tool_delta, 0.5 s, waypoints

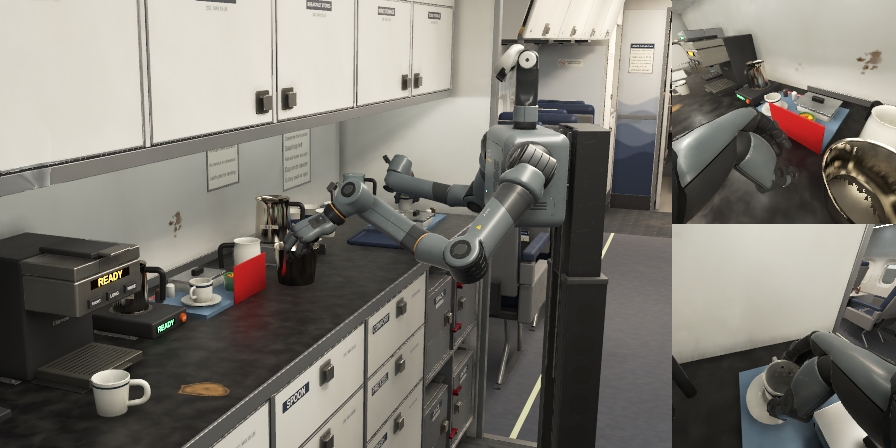R 261 586 3124, -26 82 51, 87 -3 49, 48, tips 16 14 123, 26 78 125, 6 79 125, -13 42 56. L -100 551 2168, -29 87 41, 82 0 58, 27, tips 17 -25 123, 25 -68 125, 6 -69 125, -13 -40 67. Base. Camera 664, 0 21 98, 100 0 0

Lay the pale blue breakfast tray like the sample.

R501504502497500503485t502518498i499490498m500490498r500500500 L500500499t500500500i500500500m500500500r500500500 B500500500
